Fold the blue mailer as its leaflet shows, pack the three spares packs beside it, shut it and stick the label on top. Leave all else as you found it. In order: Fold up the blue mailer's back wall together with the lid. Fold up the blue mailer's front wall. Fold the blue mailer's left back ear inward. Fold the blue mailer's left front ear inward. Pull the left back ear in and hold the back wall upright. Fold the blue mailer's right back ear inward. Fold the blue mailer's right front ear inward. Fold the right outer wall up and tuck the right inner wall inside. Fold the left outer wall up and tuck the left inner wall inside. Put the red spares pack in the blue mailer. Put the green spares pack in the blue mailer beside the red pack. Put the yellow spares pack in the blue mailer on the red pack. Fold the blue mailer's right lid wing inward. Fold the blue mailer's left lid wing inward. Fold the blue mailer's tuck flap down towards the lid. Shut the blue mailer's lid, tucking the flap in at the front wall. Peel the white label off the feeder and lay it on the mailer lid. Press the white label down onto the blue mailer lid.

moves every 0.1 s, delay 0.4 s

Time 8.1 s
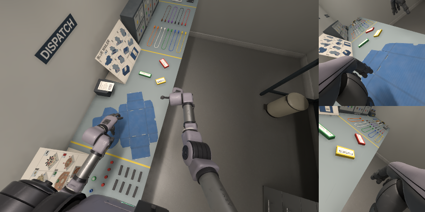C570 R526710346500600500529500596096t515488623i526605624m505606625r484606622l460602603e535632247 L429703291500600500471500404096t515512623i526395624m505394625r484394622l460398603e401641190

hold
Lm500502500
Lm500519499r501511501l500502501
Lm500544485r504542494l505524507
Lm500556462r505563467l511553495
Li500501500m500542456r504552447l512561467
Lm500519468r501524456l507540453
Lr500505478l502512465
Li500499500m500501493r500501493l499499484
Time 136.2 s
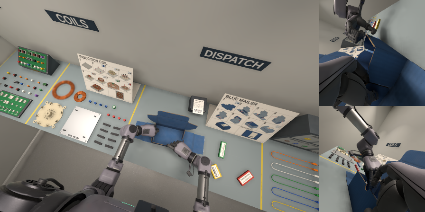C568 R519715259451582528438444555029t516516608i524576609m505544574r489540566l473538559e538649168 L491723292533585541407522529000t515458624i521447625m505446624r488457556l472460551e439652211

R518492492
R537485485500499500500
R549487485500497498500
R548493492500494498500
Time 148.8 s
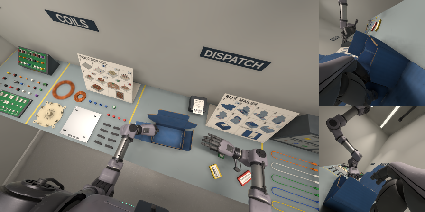C568 R575699263434570529437428529096t515488623i526605624m505606626r484604622l461600604e590640186 L491723292533586539407523529000t514457623i521446626m505445625r488457556l472460551e439652211

hold
hold
hold
hold
hold
hold
hold
hold
hold
hold
hold
hold
hold
hold
hold
hold
hold
hold
hold
Lm500517490
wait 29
R500505500t500507501i499494501m500497500r500497500l501496502
R499511500t500511501i499491501m500493500r501494500l501494503
R498513500t500513501i499489501m500490500r501491500l502492504
R498513499t500511500i499490500m500489500r501490500l501496502
R499512499t500505500i500495500m500489500r501489500l501497501
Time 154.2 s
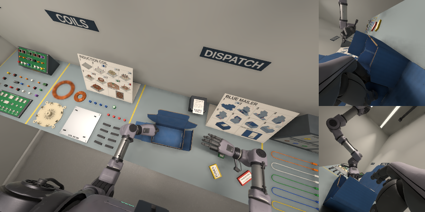C568 R575700263434570529437428529096t515492624i526602625m505604625r484605622l461597606e590641187 L491723292533586539407523529000t514457623i521446626m505445625r488457556l472460551e439652211

R497512500t500504500i500496500m500495500r500496500l501497501
R494511500t500503500i500499500m500500501r500496500
R491508501t500507500i500498500m500501500r500497500
R486505503t500501500i500499500m500498500r500499500
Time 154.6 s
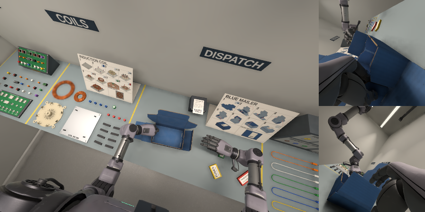C568 R575705263434569529437428529073t515504624i525591626m505593625r485594622l463590609e588642191 L491723292533586539407522529000t514457623i521446626m505445625r488457556l472460551e439652211

R482504504t500501500m500499500r500498500
R478503504500499500500t500497500i500499500m500497500
R475503505500498500500
R471499506500497500500i500499500
